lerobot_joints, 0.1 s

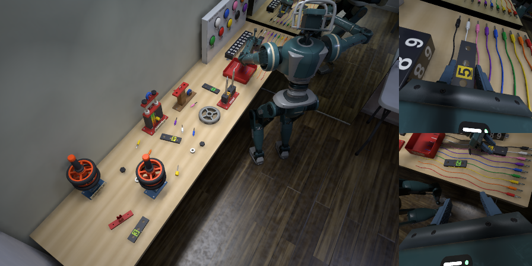R joints 77 77 -77 107 -59 64 -56, 440 -258 200, 14 66 -74, 98 -21 0, 66. L joints 49 11 -52 54 65 -31 153, 677 10 16, 60 -59 -54, -70 -72 1, 44. Torso joints 370. Base. Camera -1274 921 1521, 58 -11 -81, -20 -98 -1
{"right_j1.pos": 76.6, "right_j2.pos": 76.8, "right_j3.pos": -76.6, "right_j4.pos": 106.7, "right_j5.pos": -58.7, "right_j6.pos": 64.1, "right_j7.pos": -56.3, "right_grip.pos": 60, "left_j1.pos": 48.6, "left_j2.pos": 11.0, "left_j3.pos": -51.7, "left_j4.pos": 53.7, "left_j5.pos": 64.9, "left_j6.pos": -30.6, "left_j7.pos": 153.1, "left_grip.pos": 40, "t1.pos": 369.6, "forward.pos": 0.0, "left.pos": 0.0, "turn_left.pos": 0.0}

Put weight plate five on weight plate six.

{"right_j1.pos": 76.6, "right_j2.pos": 76.9, "right_j3.pos": -76.6, "right_j4.pos": 106.8, "right_j5.pos": -58.7, "right_j6.pos": 64.1, "right_j7.pos": -56.3, "right_grip.pos": 60, "left_j1.pos": 49.5, "left_j2.pos": 12.3, "left_j3.pos": -51.4, "left_j4.pos": 57.3, "left_j5.pos": 63.0, "left_j6.pos": -33.3, "left_j7.pos": 156.4, "left_grip.pos": 31, "t1.pos": 369.8, "forward.pos": 0.0, "left.pos": 0.0, "turn_left.pos": 0.0}
